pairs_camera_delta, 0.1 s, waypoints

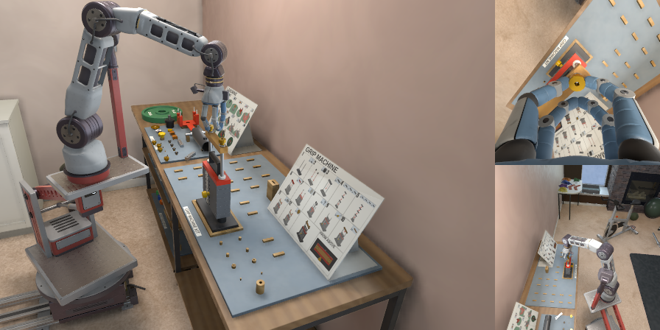R -117 -138 1266, -4 89 45, 36 -40 84, 19, tips 18 -18 146, 18 17 146, -18 5 145, -18 -4 145. Base. Camera 798, 4 -90 -44

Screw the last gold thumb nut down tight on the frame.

position x=-3 y=+1 z=-5 rotation rx=-0.7 ry=+15.7 rz=+7.7 grip=-14 thumb thumb_x=+0 thumb_y=+24 thumb_z=-11 index index_x=+0 index_y=-37 index_z=-21 middle middle_x=+0 middle_y=-33 middle_z=-23 ring ring_x=+0 ring_y=+33 ring_z=-23 | base forward=+0 left=+0 turn_left=+0.0
